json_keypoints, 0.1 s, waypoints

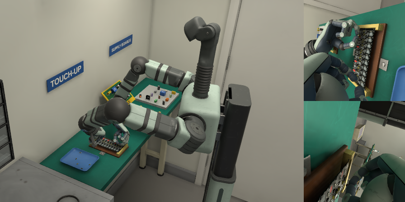R 402 -27 35, 15 79 -59, -98 19 0, 0, tips 14 32 90, 16 44 92, 5 37 58, -8 35 51. L 503 35 77, 36 -17 -92, 56 83 6, 4, tips 14 -27 90, 15 -52 92, 6 -36 62, -8 -34 55. Base. Camera 89 1257 1049, 11 -86 -49, -98 -18 8
{"right": {"points": [383.1, -121.8, 105.7, 411.5, -28.8, 34.7, 391.9, -25.0, 34.7], "thumb": [14.4, 31.8, 90.5], "index": [16.2, 43.8, 92.1], "middle": [5.2, 36.5, 57.6], "ring": [-8.2, 34.6, 51.2]}, "left": {"points": [459.8, 55.2, 187.3, 509.4, 44.6, 77.8, 495.8, 24.5, 76.3], "thumb": [14.4, -27.1, 90.4], "index": [15.2, -51.8, 91.7], "middle": [5.7, -36.2, 61.8], "ring": [-8.5, -33.7, 55.4]}, "base": [0.0, 0.0, 0.000]}

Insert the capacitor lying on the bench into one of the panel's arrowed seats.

{"right": {"points": [383.7, -120.9, 102.6, 412.0, -27.9, 31.6, 392.4, -24.0, 31.6], "thumb": [15.5, 34.5, 89.1], "index": [16.6, 41.1, 90.3], "middle": [5.2, 36.5, 57.9], "ring": [-8.2, 34.6, 51.1]}, "left": {"points": [460.0, 55.2, 187.1, 509.7, 44.8, 77.6, 495.9, 24.3, 76.1], "thumb": [14.4, -27.2, 90.4], "index": [15.7, -51.1, 91.7], "middle": [5.7, -36.2, 62.0], "ring": [-8.4, -33.7, 55.4]}, "base": [-0.1, 0.0, 0.000]}
